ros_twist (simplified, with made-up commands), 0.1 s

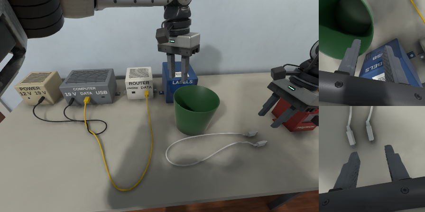R 502 -245 875, -11 23 -97, 90 44 0, 41. L 536 46 968, -6 -11 -99, 49 86 -12, 36. Base. Head 12 41. Camera 123 18 1197, 74 16 -65, 21 -98 0

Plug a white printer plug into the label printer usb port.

right_twist: {linear: {x: 0.000, y: 0.000, z: 0.000}, angular: {x: 0.00, y: 0.00, z: 0.00}}
right_gripper: {position: 0.041}
left_twist: {linear: {x: 0.000, y: -0.001, z: -0.060}, angular: {x: 0.00, y: 0.00, z: 0.00}}
left_gripper: {position: 0.036}
cmd_vel: {linear: {x: 0.000, y: 0.000}, angular: {z: 0.00}}
head: {pan: 0.00, tilt: 0.00}
